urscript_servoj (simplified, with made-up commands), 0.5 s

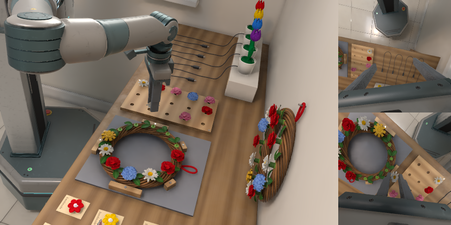R joints -37 107 35 127 -82 79 -144, 433 -428 93, 1 0 -100, -17 99 0, 27. L joints 121 16 -86 107 -57 93 -87, 441 -10 313, 0 0 -100, 0 100 0, 128. Torso joints 586. Camera 346 -1194 728, 14 75 -65, 99 -8 12
right: servoj([-0.6401, 1.8616, 0.6023, 2.2237, -1.4250, 1.3770, -2.5046])
right: rq_move(201)
left: servoj([2.1202, 0.2822, -1.4930, 1.8670, -0.9983, 1.6260, -1.5190])
left: rq_move(0)
set_torso([0.586])

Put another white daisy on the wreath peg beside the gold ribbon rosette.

right: servoj([-0.4185, 1.4658, 0.6185, 2.3383, -1.5045, 1.7817, -2.5930])
right: rq_move(207)
left: servoj([2.1188, 0.2835, -1.4939, 1.8665, -0.9996, 1.6265, -1.5211])
